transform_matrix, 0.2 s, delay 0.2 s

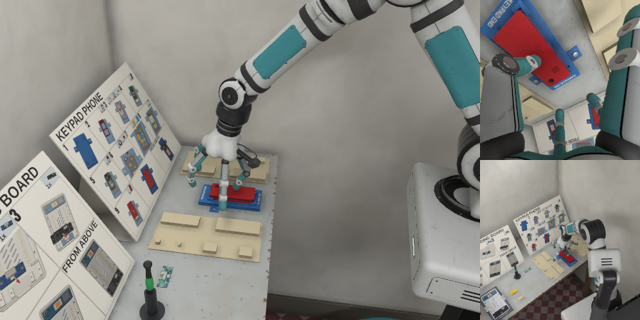R 619 -64 820, 20 4 -98, 96 18 21, 100, tips 0 -58 147, 112 -37 130, 34 47 146, -35 47 147, -111 -36 131. Camera 332 740 1439, 22 -81 -55, -95 -29 5
matrix: -0.187 0.961 0.204 0.619 0.982 0.183 0.038 -0.064 -0.001 0.207 -0.978 0.820; gripper: 0.100; thumb: 0.000 -0.058 0.147; index: 0.112 -0.037 0.130; middle: 0.034 0.047 0.146; ring: -0.035 0.047 0.147; little: -0.111 -0.036 0.131

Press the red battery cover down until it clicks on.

matrix: -0.187 0.958 0.220 0.623 0.982 0.182 0.042 -0.063 0.000 0.224 -0.975 0.804; ring: -0.034 0.047 0.147; little: -0.114 -0.037 0.128
